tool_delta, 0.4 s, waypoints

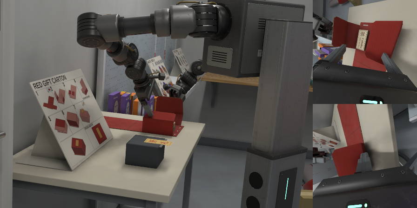R 75 451 2140, -49 63 -60, 15 74 65, 0. L 16 388 1952, 40 77 50, -18 60 -78, 106. Base. Camera 506, 1 20 98, 100 -7 0

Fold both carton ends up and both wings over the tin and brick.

R492476526490500497501 L500499501500500500501 B501500500
